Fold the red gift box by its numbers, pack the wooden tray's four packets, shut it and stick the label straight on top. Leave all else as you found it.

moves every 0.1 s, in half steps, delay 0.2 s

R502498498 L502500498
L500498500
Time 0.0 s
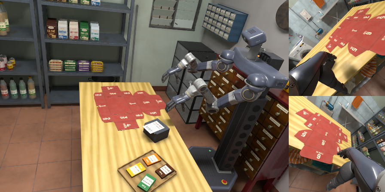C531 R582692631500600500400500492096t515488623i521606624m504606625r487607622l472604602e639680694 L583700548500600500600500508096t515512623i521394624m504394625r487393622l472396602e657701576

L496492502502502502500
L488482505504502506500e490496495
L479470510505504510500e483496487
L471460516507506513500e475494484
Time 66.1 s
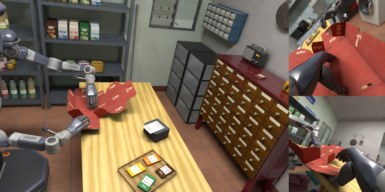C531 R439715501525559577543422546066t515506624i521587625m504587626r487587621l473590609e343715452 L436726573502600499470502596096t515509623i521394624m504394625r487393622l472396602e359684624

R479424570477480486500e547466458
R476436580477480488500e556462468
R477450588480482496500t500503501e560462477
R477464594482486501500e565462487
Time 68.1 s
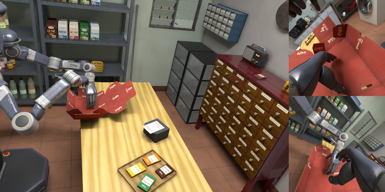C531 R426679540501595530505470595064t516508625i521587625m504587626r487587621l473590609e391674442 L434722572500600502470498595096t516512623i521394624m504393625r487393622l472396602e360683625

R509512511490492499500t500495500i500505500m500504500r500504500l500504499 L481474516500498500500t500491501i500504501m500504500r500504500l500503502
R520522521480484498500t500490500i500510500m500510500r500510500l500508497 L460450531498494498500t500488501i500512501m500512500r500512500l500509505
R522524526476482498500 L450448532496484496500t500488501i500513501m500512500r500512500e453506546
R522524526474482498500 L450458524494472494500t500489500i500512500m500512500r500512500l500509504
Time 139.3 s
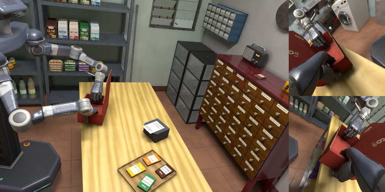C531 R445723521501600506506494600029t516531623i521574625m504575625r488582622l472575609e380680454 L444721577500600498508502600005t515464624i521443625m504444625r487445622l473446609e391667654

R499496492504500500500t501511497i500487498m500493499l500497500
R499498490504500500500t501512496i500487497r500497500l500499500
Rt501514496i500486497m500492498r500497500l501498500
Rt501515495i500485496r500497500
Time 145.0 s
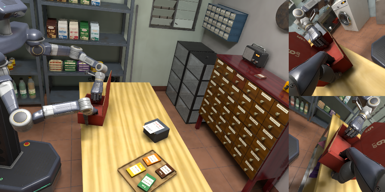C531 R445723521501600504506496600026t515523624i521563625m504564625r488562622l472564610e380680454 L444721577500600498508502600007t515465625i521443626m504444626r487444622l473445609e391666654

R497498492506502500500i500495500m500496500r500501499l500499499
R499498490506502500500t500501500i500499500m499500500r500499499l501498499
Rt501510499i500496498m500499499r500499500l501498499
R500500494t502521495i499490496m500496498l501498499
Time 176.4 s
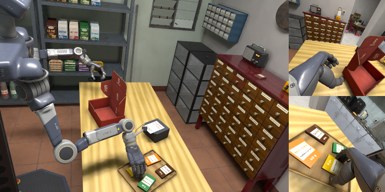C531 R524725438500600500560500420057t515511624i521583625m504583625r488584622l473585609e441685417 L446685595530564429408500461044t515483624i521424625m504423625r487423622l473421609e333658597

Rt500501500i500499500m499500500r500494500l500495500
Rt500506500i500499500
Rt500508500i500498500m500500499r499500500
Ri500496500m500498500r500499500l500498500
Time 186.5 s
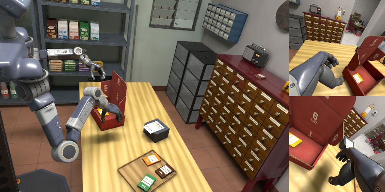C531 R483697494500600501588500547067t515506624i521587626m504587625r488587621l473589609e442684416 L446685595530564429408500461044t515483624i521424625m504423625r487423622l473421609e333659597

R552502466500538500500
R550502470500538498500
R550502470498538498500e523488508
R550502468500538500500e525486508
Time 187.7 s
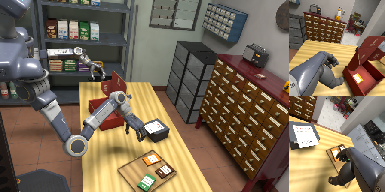C531 R519699472499600500594501465067t515506624i521587626m504587625r488587621l473589609e451679421 L446685595530564429408500461044t515483624i521424625m504423625r487423622l473421609e333658597

R550500470500536500500
R548502470500536500500
R548502468498538498500
R550502468498538498500
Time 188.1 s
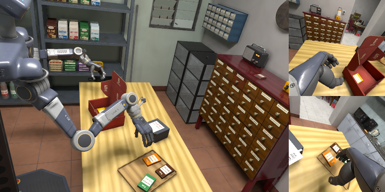C531 R530700466499600500580501440067t515506624i521587626m504587625r488587621l473589609e458674425 L446685595530564429408500461044t515483624i521424625m504423625r487423622l473421609e333658597

R550502470500536500500
R550502470500536500500
R536500475500528498500
R515498487500514498500
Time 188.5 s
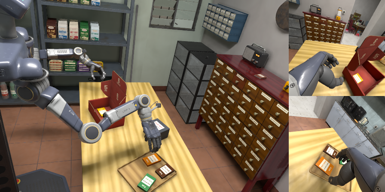C531 R541701459499600500560501420067t515506624i521587626m504587625r488587621l473589609e465668431 L446685595530564429408500461044t515483624i521424625m504423625r487423622l473421609e333658597

hold
hold
hold
hold
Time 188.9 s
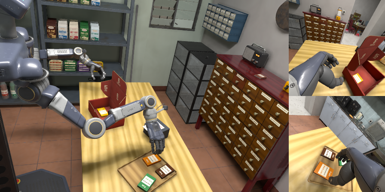C531 R545701457500600500551500414067t515506624i521587626m504587625r488587621l473589609e468664435 L446685595530564429408500461044t515483624i521424625m504423625r487423622l473421609e333658597

hold
R498502500
hold
hold
hold
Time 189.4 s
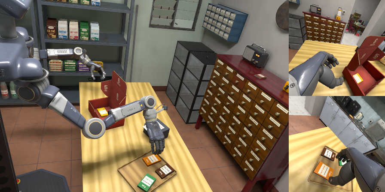C531 R545701457500600500552500414067t515506624i521587626m504587625r488587621l473589609e468664435 L446685595530564429408500461044t515483624i521424625m504423625r487423622l473421609e333658597

R500530498
R500562498e492514505
R498572498e490516505
R498566498
R498554500
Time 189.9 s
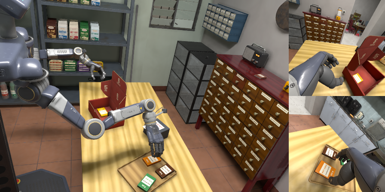C531 R545708457500600500552500414067t515506624i521587626m504587625r488587621l473589609e467666435 L446685595530564429408500461044t515483624i521424625m504423625r487423622l473421609e333658597

R496542498
R498534498
R498530498
R498518498
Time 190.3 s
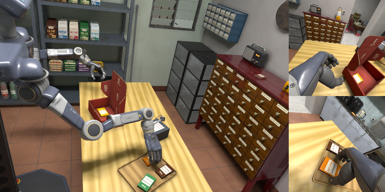C531 R545720457500600500552500414067t515506624i521587626m504587625r488587621l473589609e464669437 L446685595530564429408500461044t515483624i521424625m504423625r487423622l473421609e333658597

hold
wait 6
Rt500505500i500496500m500495500r500495500l500497500
Rl500497500
Rt500505500i500496500m500495500r500495500l499498500
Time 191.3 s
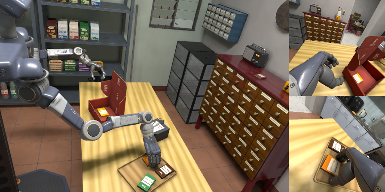C531 R545725457500600500552500414067t515506624i521587626m504587625r488587621l473589609e464670438 L446685595530564429408500461044t515483624i521424625m504423625r487423622l473421609e333658597

Rt500504500i500496500m500495500r500495500l499501499
Rt500504500i500495500m500495500r500495500l499503498
Rt500504500i500495500m500495500r500495500l499506498
Rt500499500i500495500m500498500r500495500l499508498
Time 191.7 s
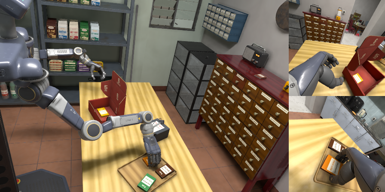C531 R545725457500600500552500414056t515511624i521583626m504582625r488581621l473582611e464670438 L446685595530564429408500461044t515483624i521424625m504423625r487423622l473421609e333658597

Ri500495500m501500500r500501500
Rt500504500i500499500m500499500r499500500
Rt500510499i500499499m500498499
Rr500499500
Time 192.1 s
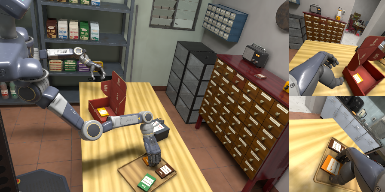C531 R545725457500600500552500414053t515510625i521577626m504578625r488577622l473588610e464670438 L446685595530564429408500461044t515483624i521424625m504423625r487423622l473421609e333658597

R498498498i500496499m500497499
hold
hold
Ri500496500
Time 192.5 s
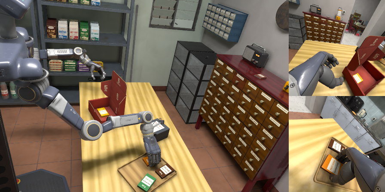C531 R545725457500600500552500414051t516513624i521579625m504579625r487578622l473590609e464670438 L446685595530564429408500461044t515483624i521424625m504423625r487423622l473421609e333658597

R498498500
hold
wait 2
R498470498
R498442498
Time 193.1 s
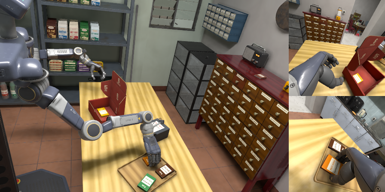C531 R545725457500600500552500414051t516513624i521578625m504578625r488578622l473590609e464670438 L446685595530564429408500461044t515483624i521424625m504423625r487423622l473421609e333658597

R498432498
R498440498
R498462498
R498486498
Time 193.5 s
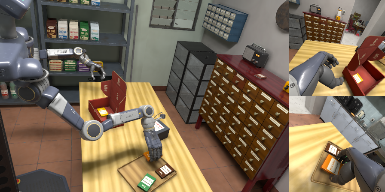C531 R545713457500600500552500414051t516513624i521578625m504578625r488578622l473590609e465668436 L446685595530564429408500461044t515483624i521424625m504423625r487423622l473421609e333658597

hold
hold
R477492512500484500500e490510481
R454484526500468500500
R444482528500462500500
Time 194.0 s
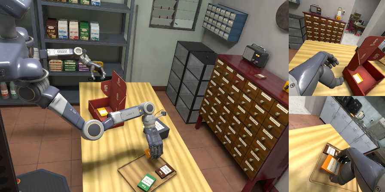C531 R545710457500600500552500414051t516513624i521578625m504578625r488578622l473590609e466667436 L446685595530564429408500461044t515483624i521424625m504423625r487423622l473421609e333658597

R446480526500462500500
R446482526500464502500
R448482528500464502500
R448484530502462500500
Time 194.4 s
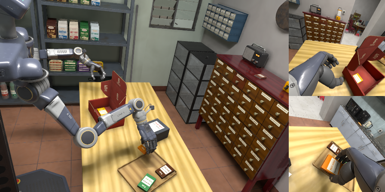C531 R534706463500600500572499431051t516513624i521578625m504578625r488578622l473590609e459674428 L446685595530564429408500462044t515483624i521424625m504423625r487423622l473421609e333658597

R448484528502462500500e476514476
R448486528500464500500
R448486526500464500500
R446490528500462502500
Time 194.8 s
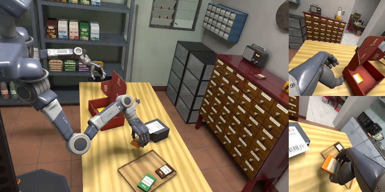C531 R523703470500600500589500454051t516513624i521578625m504578625r488578622l473590609e453678423 L446685595529564429408500462044t515483624i521424625m504423625r487423622l473421609e333658597

R448492528500462502500
R448492528500464500500
R448492528500464500500e481508485
R446492528500462502500e483506483
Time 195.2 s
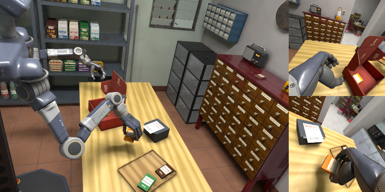C531 R512701476500600500598500481051t516513624i521578625m504578625r488578622l473590609e447682420 L446685595530564429408500461044t515483624i521424625m504423625r487423622l473421609e333658597

R448492526502462502500e483506487
R448494526502464500500e483506489
R448494528500464500500
R446492530500462500500
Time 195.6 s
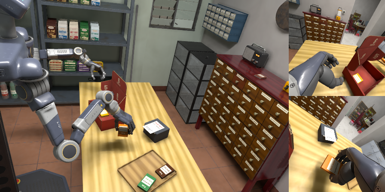C531 R501699482500600500600500506051t516513624i521578625m504578625r488578622l473590609e443683417 L446685595530564429408500461044t515483624i521424625m504423625r487423622l473421609e333658597

R444492534500464500500
R439494547500466500500
R433494563500470502500t499507500m501497500e520498521
R436496577500482502500e535494541
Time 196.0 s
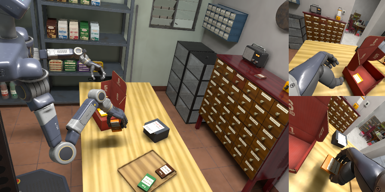C531 R488698490500600500593500537051t516513624i521578625m504578625r488578622l473590609e440685415 L446685595530564429408500461044t515483624i521424625m504423625r487423622l473421609e333658597

R444498585500492500500e543494561
R453500590e544492575
R461502591e540488581
R485508587e536482573
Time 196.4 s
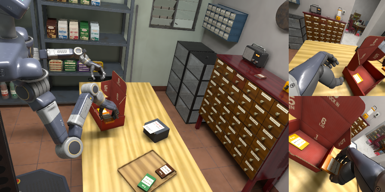C531 R475697506500600499586500551051t515513625i521578625m505578625r488578622l473590609e446684424 L446685595530564429408500461044t515483624i521424625m504423625r487423622l473421609e333658597

R506518578e529482560
R516536557e511494535
R519556535e493506513
R515568517502500500500e482516495
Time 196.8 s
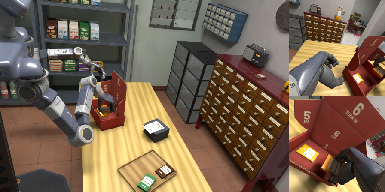C531 R471700525500600499586501551051t515513625i521578625m505578625r488578622l473590609e454680440 L446685596530564429408500461044t515483624i521424625m504423625r487423622l473421609e333658597

R512570505e479518488
R510566501
R508558501
R504544500
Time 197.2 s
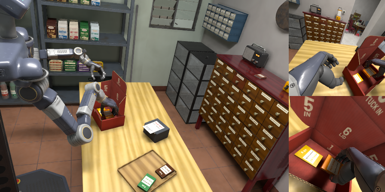C531 R474713531500600499586501551051t515513625i521578625m505578625r488578622l473590609e451683441 L446685595530564429408500461044t515483624i521424625m504423625r487423622l473421609e333658597

R500528498
R500514496
hold
hold
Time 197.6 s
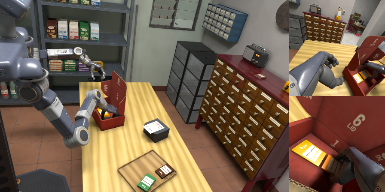C531 R476724532500600500586500551051t515513625i521578625m505578625r488578622l473590609e448685440 L446685596530564429408500461044t515483624i521424625m504423625r487423622l473421609e333658597

Rt501508499
Rt501506500i500498500m500498500
Rt500502500i500499500m500499500
Rt499499500i500501500m500501500r500501500l500501500
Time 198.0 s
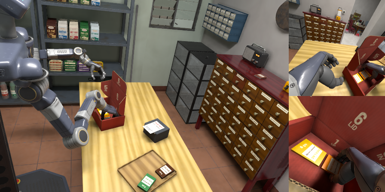C531 R476724532500600500586500551051t515513625i521578625m505578625r488578622l473590609e447686440 L446685596530564429408500461044t515483624i521424625m504423625r487423622l473421609e333658597

R500498498t499498500i500502500m500502500r500503500l500502499
Rt499497500i500504500m500504500r500504500l500504499
Rt500496500i500504500m500505500r500505500l500505498
Rt500495500i500507500m500507500r500507500l499506498
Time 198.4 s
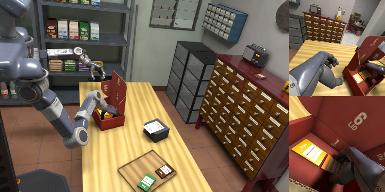C531 R476724532500600500586500551054t515511625i521580625m505580626r488580622l473590609e447686440 L446685596530564429408500461044t515483624i521424625m504423625r487423622l473421609e333658597

Rt500497500l500501499
Rl500498501
Rl500496502
Rl500497501
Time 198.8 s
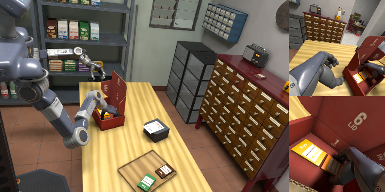C531 R476724532500600500586500551066t515506625i521587625m504587626r488587622l473594608e447686440 L446685596530564429408500461044t515483624i521424625m504423625r487423622l473421609e333658597

Rl500498501
R498490498
R496452496e518486505
R493412492e531476510
R485398483e529476508
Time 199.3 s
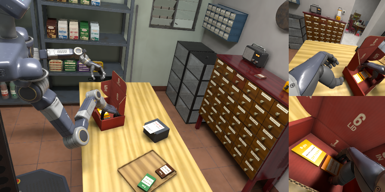C531 R475722532500600500586500551066t515506625i521587625m504587626r488587622l473590609e448685440 L446685596530564429408500461044t515483624i521424625m504423625r487423622l473421609e333658597

R471406468e520484500
R471428440e502498474
R479454413e484510447
R506476401e470514426
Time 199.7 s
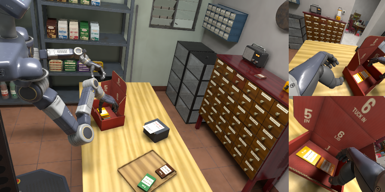C531 R471702527500600500586500551066t515506625i521587625m504587626r488587622l473589609e453681441 L446685596530564429408500461044t515483624i521424625m504423625r487423622l473421609e333658597

R532490399e462514421
R549498402e456510421
R555500405500502500500e457504431
R561500413500512500500e468500448
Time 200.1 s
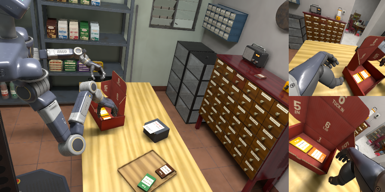C531 R475697506500600500586500551066t515506625i521587625m504587626r488587622l473589609e447684426 L446685595530564429408500461044t515483624i521424625m504423625r487423622l473421609e333658597

R570502422500524500500e484496469
R573502436498532500500e499494486
R572502446500536500500e510492497
R571502452500538500500e516490501
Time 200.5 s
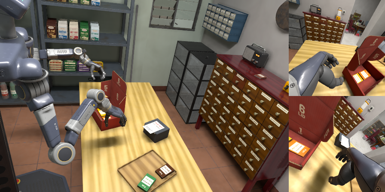C531 R489697488500600500592500540066t515506625i521587625m504587626r488587622l473589609e439685414 L446685595530564429408500461044t515483624i521424625m504423625r487423622l473421609e333659597

R570502450500538498500e520488502
R570502450500538498500e522486502
R570502450500538500500e527484506
R569502453500538500500e529482508
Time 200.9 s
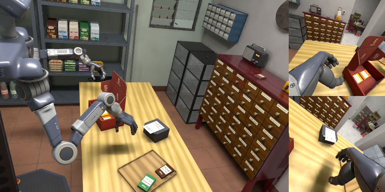C531 R505698477500600500599500512066t515506625i521587625m504587626r488587622l473589609e442683413 L446685595530564429408500461044t515483624i521424625m504423625r487423622l473421609e333658597

R571502452498538498500e531480508
R570502450498538498500e533478509
R568502451500538498500e533478511
R569502453500538498500e535476515
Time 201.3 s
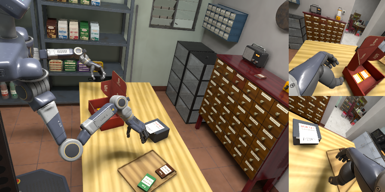C531 R521699467500600500599500483066t515506625i521587625m504587626r488587622l473589609e448679415 L446685595530564429408500461044t515483624i521424625m504423625r487423622l473421609e333658597

R571502452500538500500e537470517
R570502450500538500500e540466519
R570502450500538498500
R569502453500538498500
